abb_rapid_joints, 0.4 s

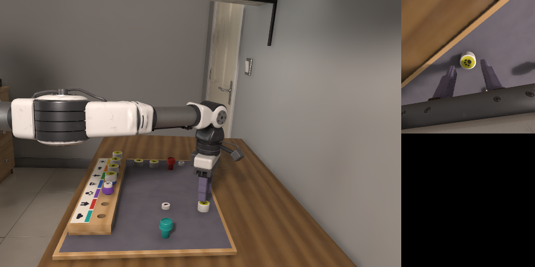R joints 53 98 -96 75 -81 86 -119, 833 -171 66, 1 0 -100, -64 -77 -1, 45. Torso joints 602. Base. Camera 478 -851 459, 41 87 -28, 91 -41 9
MoveAbsJ [53.2,97.9,-96.3,74.7,-81.0,85.5,-119.2], vmax, fine, tool0;
g_MoveTo 45.3;
Set_torso [602.0];
Set_base [0.0,0.0,0.0];

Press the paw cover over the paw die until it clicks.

MoveAbsJ [53.1,95.4,-98.2,75.0,-82.9,83.0,-118.9], vmax, fine, tool0;
Set_base [-0.1,0.0,0.0];
